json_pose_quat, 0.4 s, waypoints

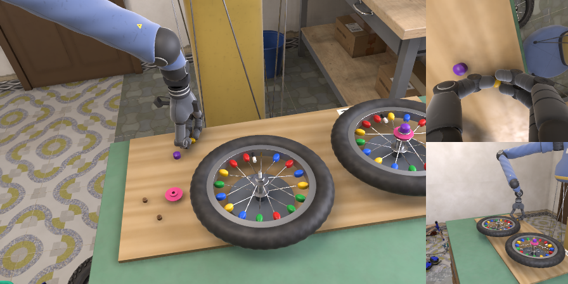R 479 -277 20, 0 0 -100, -87 49 0, 3, tips 0 -15 158, 15 6 158, -15 15 160. Camera 1359 -313 789, -74 9 -67, 22 97 -11
{"arm": {"position": [0.479, -0.277, 0.020], "rotation": [0.002, -0.504, 0.864, 0.001], "gripper": 0.003, "thumb": [0.000, -0.015, 0.158], "index": [0.015, 0.006, 0.158], "middle": [-0.015, 0.015, 0.160]}}

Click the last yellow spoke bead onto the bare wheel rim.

{"arm": {"position": [0.479, -0.276, 0.023], "rotation": [0.002, -0.506, 0.862, 0.001], "gripper": 0.000, "thumb": [0.000, -0.011, 0.156], "index": [0.015, 0.004, 0.158], "middle": [-0.015, 0.009, 0.157]}}
